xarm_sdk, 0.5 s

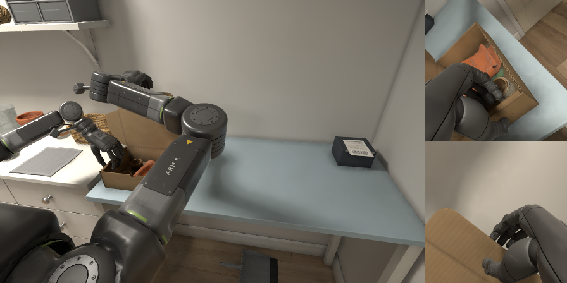R 662 10 305, 62 0 -79, 78 8 61, 28, tips 15 26 124, 21 68 125, 4 69 125, -13 70 122, -28 72 109. L 546 123 70, 0 0 -100, 9 100 0, 29, tips 15 -25 124, 21 -70 125, 4 -69 125, -12 -70 122, -28 -72 109. Base. Camera -64 -411 567, 84 19 -50, 20 -98 -4
right.set_servo_cartesian([661.9, 10.5, 304.6, 142.0, 3.0, 93.8])
right.set_gripper_position(244)
right.move_thumb(15.5, 26.3, 123.9)
right.move_index(21.1, 68.4, 125.2)
right.move_middle(3.9, 69.3, 125.0)
right.move_ring(-12.6, 70.3, 121.9)
right.move_little(-27.9, 72.0, 109.4)
left.set_servo_cartesian([546.4, 122.9, 69.8, 180.0, 0.2, 174.8])
left.set_gripper_position(261)
left.move_thumb(14.8, -24.8, 124.0)
left.move_index(21.1, -69.5, 125.2)
left.move_middle(3.8, -69.1, 125.0)
left.move_ring(-12.4, -70.1, 121.9)
left.move_little(-27.5, -72.1, 109.1)
base.move(0.0, 0.0, 0.0)

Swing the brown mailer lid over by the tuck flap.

right.set_servo_cartesian([666.1, 10.8, 297.4, 142.0, 3.0, 93.8])
right.set_gripper_position(263)
right.move_thumb(15.1, 24.3, 124.6)
right.move_index(21.1, 69.3, 125.2)
right.move_middle(3.9, 68.8, 124.9)
right.move_ring(-12.6, 70.6, 121.9)
right.move_little(-27.9, 71.9, 109.4)
left.set_servo_cartesian([546.6, 123.6, 64.1, 180.0, 0.2, 174.8])
left.set_gripper_position(258)
left.move_thumb(14.9, -24.7, 123.9)
left.move_index(21.1, -69.0, 125.2)
left.move_middle(3.7, -69.5, 125.0)
left.move_ring(-12.4, -70.1, 122.0)
left.move_little(-27.4, -72.6, 109.0)
